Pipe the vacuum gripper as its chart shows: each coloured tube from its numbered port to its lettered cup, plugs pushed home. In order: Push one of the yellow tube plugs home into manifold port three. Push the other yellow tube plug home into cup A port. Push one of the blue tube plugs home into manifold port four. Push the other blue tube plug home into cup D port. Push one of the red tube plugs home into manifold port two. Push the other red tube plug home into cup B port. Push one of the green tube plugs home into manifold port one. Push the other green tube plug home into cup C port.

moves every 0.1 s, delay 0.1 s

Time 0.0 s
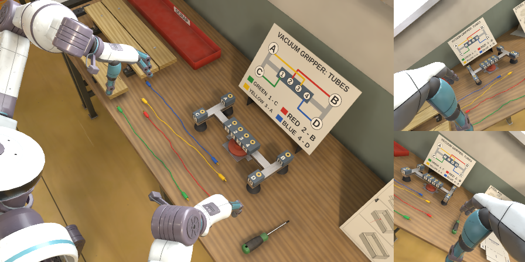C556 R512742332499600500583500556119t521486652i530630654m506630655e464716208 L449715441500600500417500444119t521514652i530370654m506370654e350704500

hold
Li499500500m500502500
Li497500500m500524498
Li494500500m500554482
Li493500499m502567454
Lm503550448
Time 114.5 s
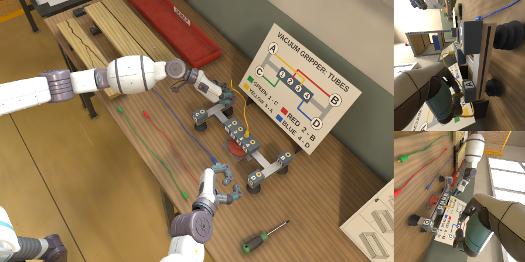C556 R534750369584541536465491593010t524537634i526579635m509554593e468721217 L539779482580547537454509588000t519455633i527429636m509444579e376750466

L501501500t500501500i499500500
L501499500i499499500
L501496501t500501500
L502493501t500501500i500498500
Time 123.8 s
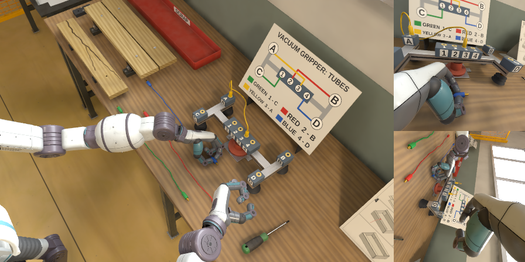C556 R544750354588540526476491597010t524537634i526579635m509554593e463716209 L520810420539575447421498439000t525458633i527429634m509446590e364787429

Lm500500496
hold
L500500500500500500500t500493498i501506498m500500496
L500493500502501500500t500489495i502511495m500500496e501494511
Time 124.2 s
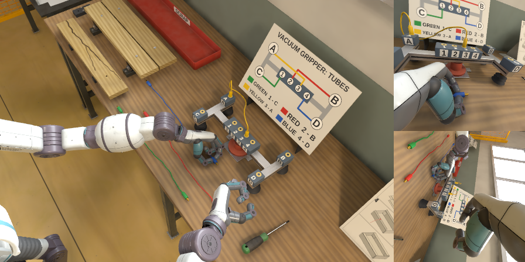C556 R544750354588540526476491597010t524537634i526579635m509554593e463716209 L520810420539575447421498439000t525458633i527429634m509446585e364787429

L501485499506503500500t501485493i503514493e503487523
L503471500511505501500t501487493i502513493m500499497e509482525
L504464499515506502500t502485493i503513493e514481521
L509456499520508501500i502513493m500499498
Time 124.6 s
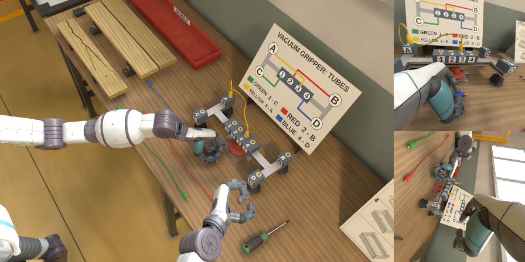C556 R544750354588540526476491597010t524537634i526579635m509554593e463716209 L521804420536580453419503442000t525457633i528430635m509446581e366783436

L513455499524510502500m500499498
L516454499525511502500
L516454499526511502500
L515455500526510502500t502487493i503512493
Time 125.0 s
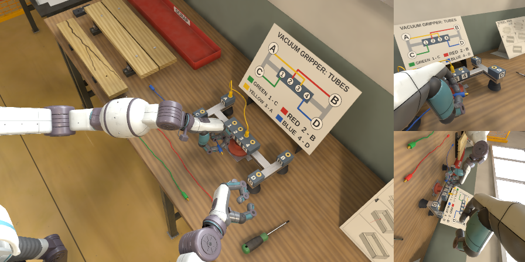C556 R544750354588540526476491597010t524537634i526579635m509554593e463716209 L525785421530593477412518457000t525457633i527430635m509444579e377771444

L514455499526510502500t501489495i502510495e530462516
L514455499526511502500t501490495i501509495
L515456499526511502500t501492496i500507497
L516460499525510502500t501493496i501506497
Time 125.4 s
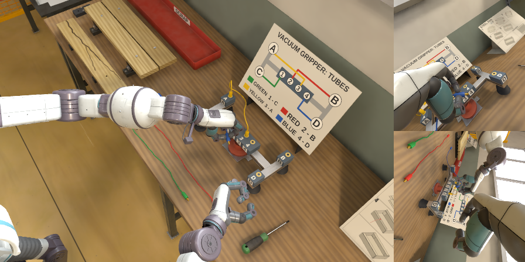C556 R544750354588540526476491597010t524537634i526579635m509554593e463716209 L532765422527596511406529481000t525457633i528430635m509444578e390756450

L517466500525510502500t501494497i501505498
L518478501525511502500
L521492501526511502500e517474502
L524509502526510501500t501492496i501507496e515481498
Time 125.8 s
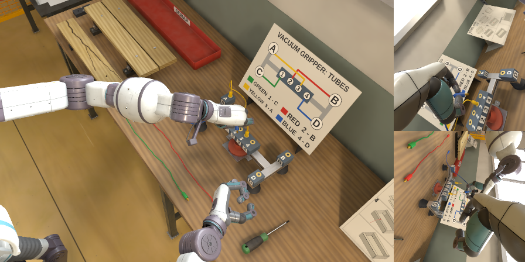C556 R544750354588540526476491597010t524537634i526579635m509554593e463716209 L539751424528586542404528507000t525457633i527430635m509444578e400741452

L528521503525511501500t501490495i501508495
L529532504525511501500t502489495i502510495
L527537504525510501500t502487494i502511494
L519536502517508501500t502486493i502512494
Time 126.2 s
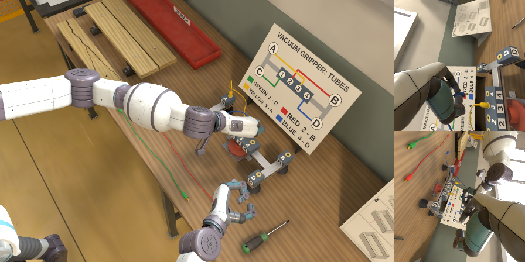C556 R544750354588540526476491597010t524537634i526579635m509554593e463716209 L551757426535566567407518530000t525457633i527430635m509444578e406735450

L509530501508505500500t502485492i503513493
L502524500503502499500t502484492i503514493
L500519500t502485493e498507497
L500511500t501489495i499510495m500500499
